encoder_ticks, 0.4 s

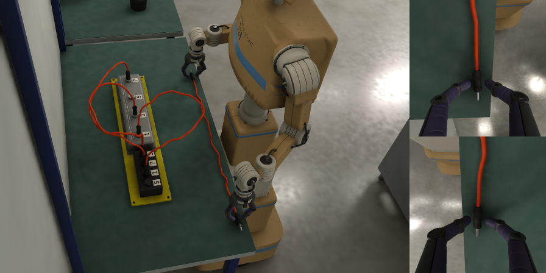R joints -28 3 6 118 -7 -90 4, 173 -339 24, -1 -11 -99, 100 -1 -1, 25, tips 0 -21 146, 0 21 146. L joints -16 -7 38 111 -25 -91 -13, 183 428 24, -1 11 -99, -100 1 1, 25, tips 0 21 146, 0 -20 146. Torso joints 704. Base. Camera 653 1211 1501, -23 -61 -76, -96 25 9
1724,2088,2121,3389,1964,1026,2094,25,0,-21,146,0,21,146,1862,1970,2481,3310,1762,1018,1895,25,0,21,146,0,-20,146,704,0,0,2048

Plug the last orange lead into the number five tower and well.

1727,2094,2114,3363,1966,1051,2101,3,0,-13,146,0,15,146,1853,1983,2466,3285,1766,1046,1910,3,0,15,146,0,-14,146,704,0,0,2048
